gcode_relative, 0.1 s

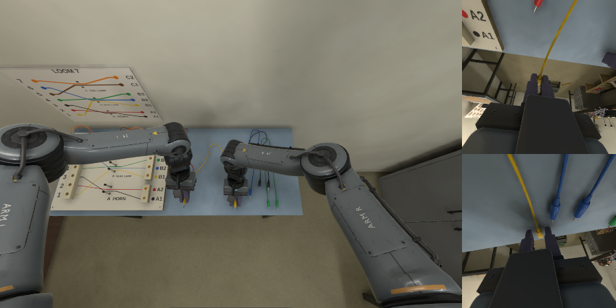R 322 -18 17, -50 1 -87, -3 -100 0, 25. L 325 177 117, -50 3 -87, -6 -100 0, 11. Base. Head 0 69. Camera 216 0 862, 36 0 -93, 0 -100 0

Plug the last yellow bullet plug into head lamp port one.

T1 G91 G1 X0.0 Y0.0 Z0.0 A0.0 B0.0 C0.0 S0.3
T2 G91 G1 X0.0 Y0.0 Z0.0 A0.0 B0.0 C0.0 S0.3
